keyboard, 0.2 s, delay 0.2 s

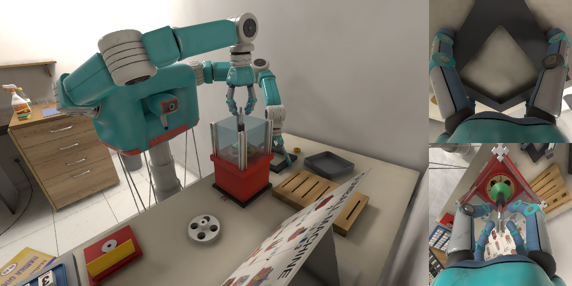R 69 182 582, -1 100 0, 65 0 -76, 36, tips 0 -25 123, 25 0 123, 0 24 123, -25 0 123. L 229 478 758, 1 100 0, -75 1 -66, 126, tips 0 85 115, 86 0 115, 0 -86 115, -86 0 115. Base. Camera 484, -3 45 89, 100 7 0

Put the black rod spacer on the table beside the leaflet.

R> f20 L> middle 0 0 2 ring 1 0 2
